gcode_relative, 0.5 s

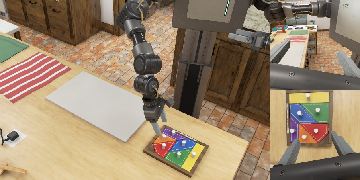R 684 -158 145, 8 37 -93, 98 -19 1, 72. L 366 99 435, -41 -91 -7, -88 41 -25, 110. Camera 1509 -152 1006, -76 -11 -64, -17 98 3

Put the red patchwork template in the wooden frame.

T1 G91 G1 X-0.6 Y-2.1 Z9.6 A0.0 B0.0 C0.0 S78.9
